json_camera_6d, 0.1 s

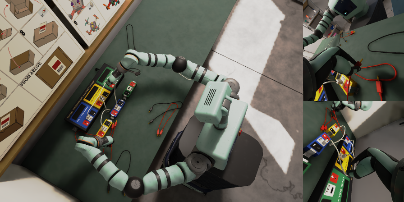R -224 -99 1332, -39 28 88, -64 60 -48, 10, tips 13 23 104, 13 56 106, 6 36 62. L -223 228 1264, -8 37 93, -86 45 -25, 1, tips 15 -30 104, 13 -49 105, 6 -38 53. Base. Camera 1333, 8 -37 -93
{"right": {"position": [-0.224, -0.099, 1.332], "rotation": [0.658, 0.752, 0.049, -0.644, 0.595, -0.480], "gripper": 0.010, "thumb": [0.013, 0.023, 0.104], "index": [0.013, 0.056, 0.106], "middle": [0.006, 0.036, 0.062]}, "left": {"position": [-0.223, 0.228, 1.264], "rotation": [0.512, 0.813, -0.277, -0.855, 0.453, -0.251], "gripper": 0.001, "thumb": [0.015, -0.030, 0.104], "index": [0.013, -0.049, 0.105], "middle": [0.006, -0.038, 0.053]}, "base": [0.000, 0.000, 0.000]}

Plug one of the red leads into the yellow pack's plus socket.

{"right": {"position": [-0.224, -0.099, 1.332], "rotation": [0.658, 0.752, 0.049, -0.644, 0.595, -0.482], "gripper": 0.012, "thumb": [0.012, 0.022, 0.105], "index": [0.013, 0.056, 0.106], "middle": [0.005, 0.036, 0.062]}, "left": {"position": [-0.205, 0.231, 1.265], "rotation": [0.373, 0.872, -0.317, -0.925, 0.321, -0.205], "gripper": 0.000, "thumb": [0.015, -0.046, 0.098], "index": [0.016, -0.032, 0.098], "middle": [0.006, -0.037, 0.053]}, "base": [0.000, 0.000, 0.000]}
